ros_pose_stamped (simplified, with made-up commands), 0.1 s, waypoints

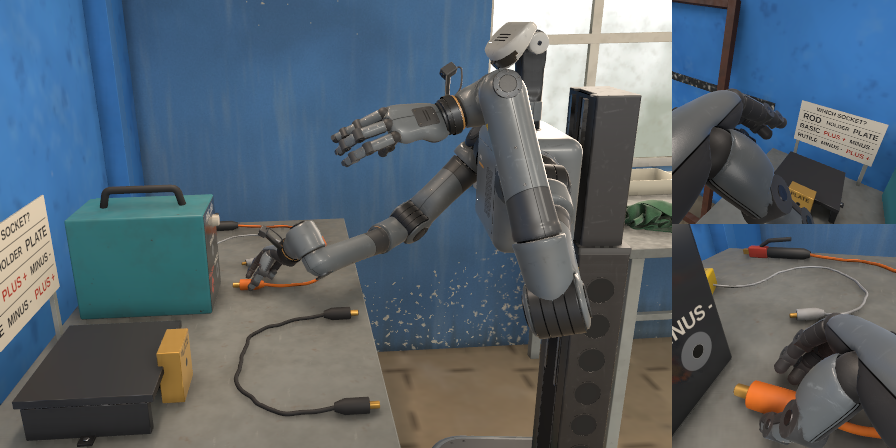R 686 -38 23, 61 8 -79, 15 -99 1, 41, tips 17 18 124, 26 76 124, 6 75 126, -13 40 67. L 399 349 434, 72 -36 -60, -60 -75 -27, 96, tips 17 13 122, 29 -106 123, 6 -107 125, -18 -107 121. Base. Camera 384 1364 631, 6 -95 -31, -100 -6 -2
right_pose: {position: {x: 0.6856, y: -0.0378, z: 0.0227}, orientation: {x: -0.943, y: -0.072, z: -0.325, w: 0.019}}
right_gripper: {position: 0.0409}
right_thumb: {thumb_x: 0.0166, thumb_y: 0.0180, thumb_z: 0.1235}
right_index: {index_x: 0.0262, index_y: 0.0759, index_z: 0.1244}
right_middle: {middle_x: 0.0056, middle_y: 0.0750, middle_z: 0.1256}
right_ring: {ring_x: -0.0131, ring_y: 0.0401, ring_z: 0.0666}
left_pose: {position: {x: 0.3987, y: 0.3492, z: 0.4337}, orientation: {x: 0.823, y: -0.349, z: 0.446, w: 0.026}}
left_gripper: {position: 0.0960}
left_thumb: {thumb_x: 0.0168, thumb_y: 0.0126, thumb_z: 0.1220}
left_index: {index_x: 0.0291, index_y: -0.1060, index_z: 0.1235}
left_middle: {middle_x: 0.0056, middle_y: -0.1069, middle_z: 0.1246}
left_ring: {ring_x: -0.0180, ring_y: -0.1070, ring_z: 0.1210}
base: {forward: 0.0000, left: 0.0000, turn_left: 0.000}

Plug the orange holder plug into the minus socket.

right_pose: {position: {x: 0.6859, y: -0.0400, z: 0.0235}, orientation: {x: -0.945, y: -0.071, z: -0.320, w: 0.024}}
right_gripper: {position: 0.0304}
right_thumb: {thumb_x: 0.0167, thumb_y: 0.0210, thumb_z: 0.1235}
right_index: {index_x: 0.0262, index_y: 0.0718, index_z: 0.1244}
right_middle: {middle_x: 0.0056, middle_y: 0.0666, middle_z: 0.1247}
right_ring: {ring_x: -0.0132, ring_y: 0.0401, ring_z: 0.0665}
left_pose: {position: {x: 0.3999, y: 0.3488, z: 0.4336}, orientation: {x: 0.824, y: -0.349, z: 0.446, w: 0.026}}
